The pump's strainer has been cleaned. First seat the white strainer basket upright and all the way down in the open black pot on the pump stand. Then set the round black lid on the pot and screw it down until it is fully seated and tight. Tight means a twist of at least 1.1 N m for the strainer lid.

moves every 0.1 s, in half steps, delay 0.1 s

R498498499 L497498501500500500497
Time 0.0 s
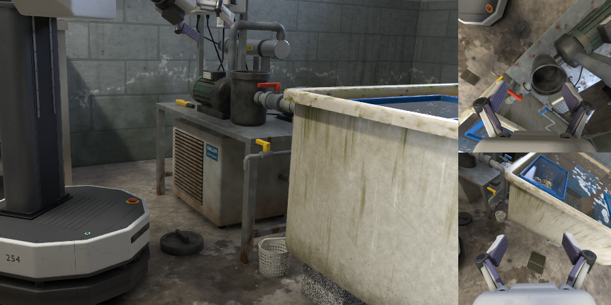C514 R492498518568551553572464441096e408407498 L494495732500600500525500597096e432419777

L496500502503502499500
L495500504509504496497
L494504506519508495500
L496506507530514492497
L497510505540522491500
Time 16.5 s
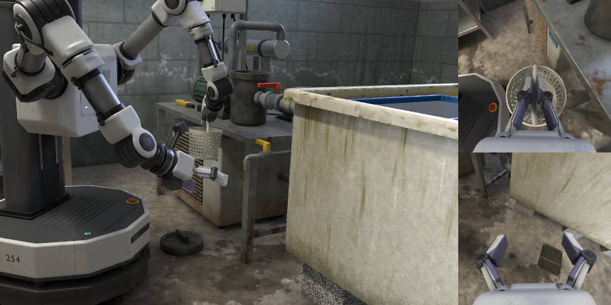C514 R492585518568550553572464441096e409495498 L481577690476566571597517517007e458473653

L508376514
L515374514504500498500
L519376516
L524376519501504498500
L527378521501506498500
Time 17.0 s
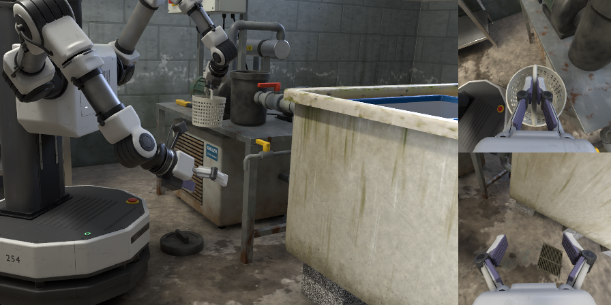C514 R492585518568550553572464441096e409495498 L484544693476564573597515518007e441455664

L531376523502510497500
L534378525502510497500
L538380529502512497500
L543384534501512498500
L546388541504514498500
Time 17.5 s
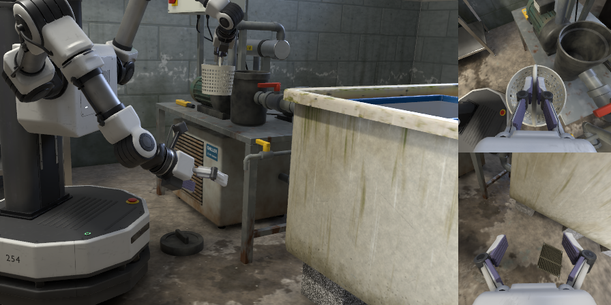C514 R492585518568550553572464441096e409495498 L493516699484565574599513510007e432447676

L546394548504514498500
L544408551504514498500
L540426551504512498500
L531446542504510498500
L521466531
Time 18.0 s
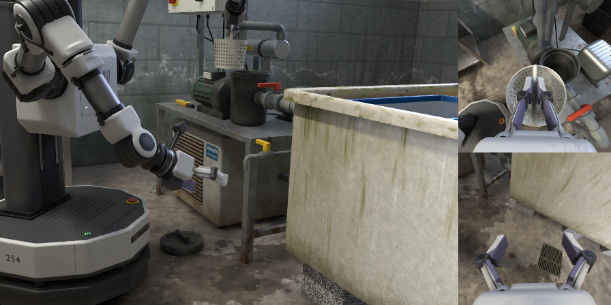C514 R492585518568551553572464441096e409495498 L503496710492564577599511501007e432446688

L512482519503504499500
hold
hold
hold
hold
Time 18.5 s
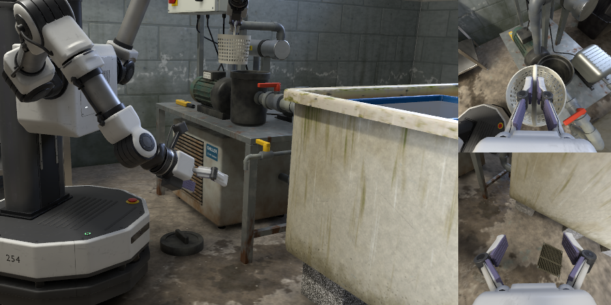C514 R492585518568551553572464441096e409495498 L504493712494563578599511499007e432446689

hold
L498500503
hold
hold
hold
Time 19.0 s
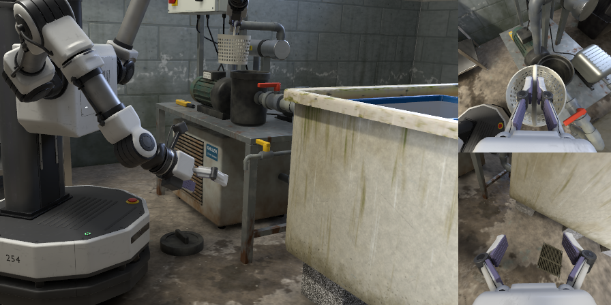C514 R492585518568551553572464441096e409495498 L504494712494563578599511499007e432446689

L505500512
L512500523501502498500
L524500542501506498500
L533500559501510498500
L542500575501516498500
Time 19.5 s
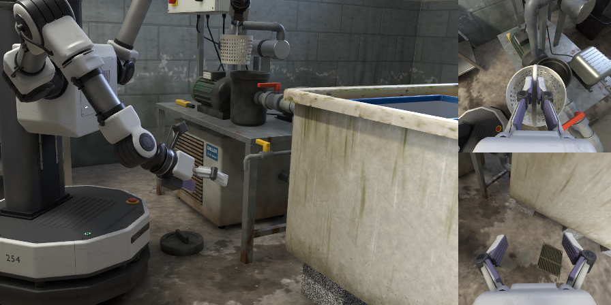C514 R492585518568550553572464441096e409495498 L508494719496563578599511496007e434447695

L547502586501518498500
L547502590501520498500
L544506586501520498500
L537512568501518498500
L528522551501514498500
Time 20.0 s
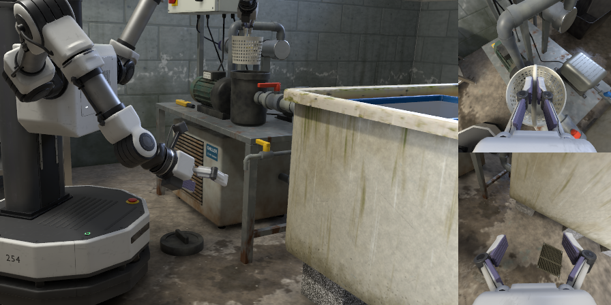C514 R492585518568551553572464441096e409495498 L518495737507563578598510483007e437449709

L517538531
L508550514501504498500
L502558504
L499560502500502500500
L499566502
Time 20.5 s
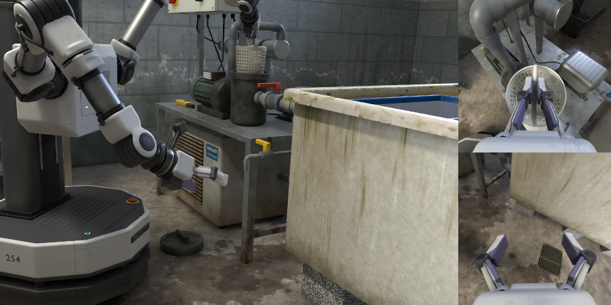C514 R492585518568551553572464441096e409495498 L522507742512562578597509478007e441453717

L499572502
L498576499
L498578499
L497578501
L497576501
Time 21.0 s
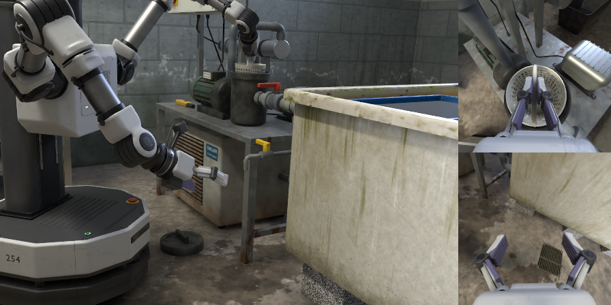C514 R492585518568551553572464441096e408495498 L522526742512562578597509478007e447457720

L497566501
L498558499
L497544501
L497532501
L497520501
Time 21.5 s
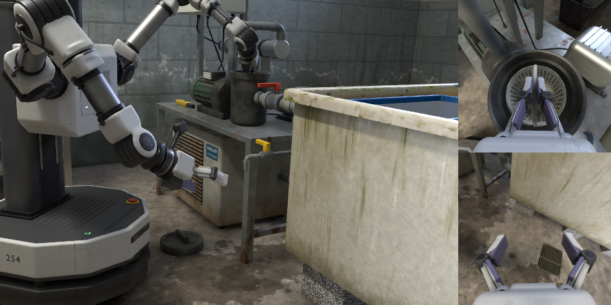C514 R492585518568551553572464441096e408495498 L522538742512562578597510478007e452461721

L498512499
hold
hold
hold
hold
